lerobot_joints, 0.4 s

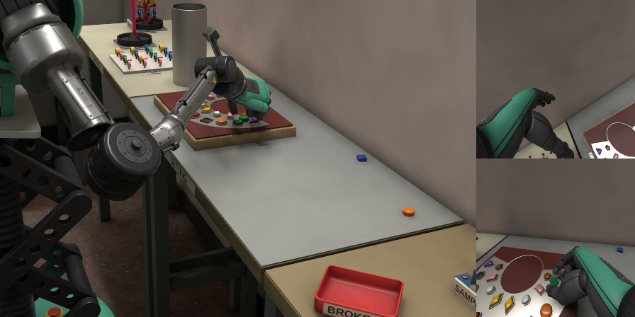R joints 31 46 -36 119 39 -52 68, 513 -73 61, 7 63 -77, 100 -8 2, 13, tips 15 27 125, 15 66 126, 7 43 74, -10 40 66, -21 39 60. L joints 103 29 -56 86 60 -103 45, 587 119 371, 0 0 -100, -100 0 0, 96, tips 15 12 123, 21 -106 124, 4 -106 125, -13 -107 122, -28 -104 102. Torso joints 218. Base. Camera -35 -1288 563, 37 83 -42, 92 -39 3
{"right_j1.pos": 30.8, "right_j2.pos": 46.1, "right_j3.pos": -36.3, "right_j4.pos": 119.2, "right_j5.pos": 39.1, "right_j6.pos": -51.9, "right_j7.pos": 67.8, "right_grip.pos": 14, "right_thumb_x.pos": 14.9, "right_thumb_y.pos": 26.9, "right_thumb_z.pos": 124.6, "right_index_x.pos": 15.1, "right_index_y.pos": 66.5, "right_index_z.pos": 125.5, "right_middle_x.pos": 6.5, "right_middle_y.pos": 43.4, "right_middle_z.pos": 74.3, "right_ring_x.pos": -9.6, "right_ring_y.pos": 40.2, "right_ring_z.pos": 66.4, "right_little_x.pos": -21.2, "right_little_y.pos": 39.1, "right_little_z.pos": 59.6, "left_j1.pos": 103.4, "left_j2.pos": 29.4, "left_j3.pos": -56.0, "left_j4.pos": 86.0, "left_j5.pos": 60.2, "left_j6.pos": -102.6, "left_j7.pos": 44.7, "left_grip.pos": 100, "left_thumb_x.pos": 15.1, "left_thumb_y.pos": 12.0, "left_thumb_z.pos": 123.1, "left_index_x.pos": 21.1, "left_index_y.pos": -105.7, "left_index_z.pos": 124.2, "left_middle_x.pos": 4.0, "left_middle_y.pos": -106.2, "left_middle_z.pos": 125.3, "left_ring_x.pos": -12.5, "left_ring_y.pos": -106.9, "left_ring_z.pos": 121.5, "left_little_x.pos": -28.1, "left_little_y.pos": -104.4, "left_little_z.pos": 102.2, "t1.pos": 217.6, "forward.pos": 0.0, "left.pos": 0.0, "turn_left.pos": 0.0}

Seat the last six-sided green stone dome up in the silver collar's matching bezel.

{"right_j1.pos": 30.0, "right_j2.pos": 45.4, "right_j3.pos": -37.0, "right_j4.pos": 117.7, "right_j5.pos": 38.0, "right_j6.pos": -50.3, "right_j7.pos": 67.2, "right_grip.pos": 13, "right_thumb_x.pos": 15.1, "right_thumb_y.pos": 26.9, "right_thumb_z.pos": 124.6, "right_index_x.pos": 14.9, "right_index_y.pos": 66.7, "right_index_z.pos": 125.5, "right_middle_x.pos": 6.5, "right_middle_y.pos": 43.3, "right_middle_z.pos": 74.3, "right_ring_x.pos": -9.6, "right_ring_y.pos": 40.7, "right_ring_z.pos": 65.9, "right_little_x.pos": -21.0, "right_little_y.pos": 39.1, "right_little_z.pos": 59.6, "left_j1.pos": 103.4, "left_j2.pos": 29.4, "left_j3.pos": -56.0, "left_j4.pos": 86.0, "left_j5.pos": 60.2, "left_j6.pos": -102.7, "left_j7.pos": 44.7, "left_grip.pos": 100, "left_thumb_x.pos": 15.1, "left_thumb_y.pos": 12.0, "left_thumb_z.pos": 123.1, "left_index_x.pos": 21.1, "left_index_y.pos": -105.7, "left_index_z.pos": 124.2, "left_middle_x.pos": 4.0, "left_middle_y.pos": -106.2, "left_middle_z.pos": 125.3, "left_ring_x.pos": -12.5, "left_ring_y.pos": -106.9, "left_ring_z.pos": 121.5, "left_little_x.pos": -28.1, "left_little_y.pos": -104.4, "left_little_z.pos": 102.2, "t1.pos": 217.6, "forward.pos": 0.0, "left.pos": 0.0, "turn_left.pos": 0.0}
